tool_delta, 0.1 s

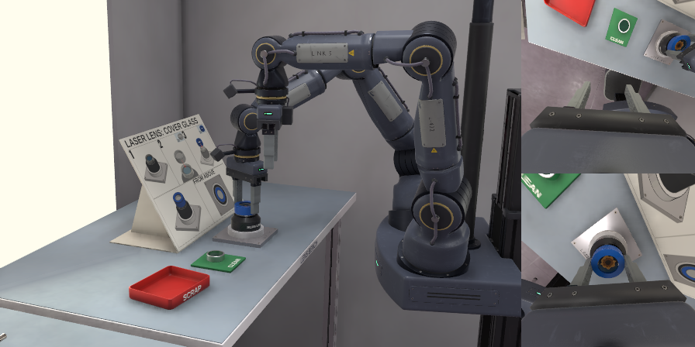R -31 487 1578, 0 100 0, -64 0 76, 57. L 25 310 1344, 0 100 0, 12 0 99, 64. Base. Camera 569, 0 25 97, 100 -1 0

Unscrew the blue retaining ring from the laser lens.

R500500500500500460490 L500500500 B500500500
